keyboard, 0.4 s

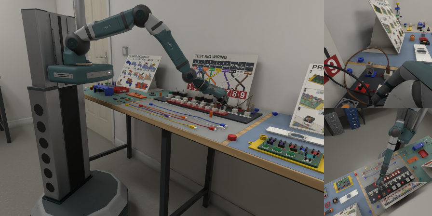R 330 245 1012, 51 72 47, 70 -3 -71, 0, tips 15 37 124, 16 58 125, 6 45 65. Base. Camera 297, 1 27 96, 100 -3 0

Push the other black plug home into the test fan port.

> a1 f5
